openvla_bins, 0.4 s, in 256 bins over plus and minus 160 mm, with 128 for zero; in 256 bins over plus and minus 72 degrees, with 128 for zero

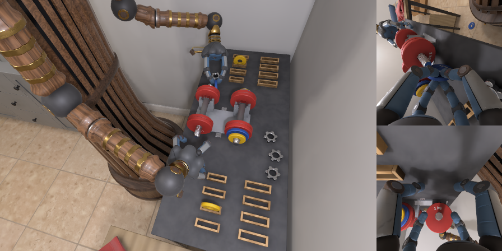R 19 110 845, 25 -15 96, -59 -81 3, 102, tips 0 -61 179, 61 0 179, 0 61 179, -61 0 179. L 133 -219 1025, 3 100 4, -64 -1 77, 15, tips 0 18 177, 16 3 176, -3 -16 176, -16 -3 176. Base. Camera 1621, -9 -54 -84

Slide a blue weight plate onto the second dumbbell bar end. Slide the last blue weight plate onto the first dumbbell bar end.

128 128 128 128 128 128 134 128 128 128 128 128 128 128 128 128 128 128 128 128 125 128 128 128 128 0 128 126 127 127 127 127 129 130 126 131 131 126 128 128 128
